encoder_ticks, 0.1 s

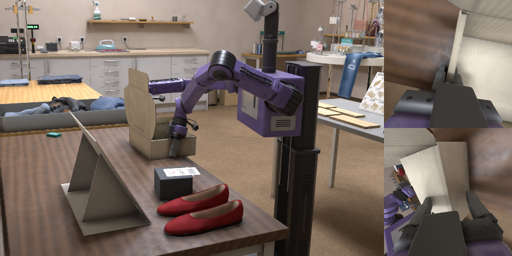R joints 73 65 105 82 -19 -103 34, 514 -286 888, -13 71 -69, 13 -68 -72, 85. L joints 121 2 51 101 -61 -70 120, 470 5 823, 28 16 -95, 22 -97 -10, 18. Torso joints 666. Base. Camera 810 1801 1379, -22 -95 -24, -97 23 2
2879,2786,3239,2977,1834,879,2437,85,3421,2068,2628,3196,1354,1254,3414,18,666,0,0,2048

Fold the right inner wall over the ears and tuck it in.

2947,2776,3197,3076,1663,902,2557,73,3412,2046,2620,3178,1367,1234,3412,12,666,0,0,2048
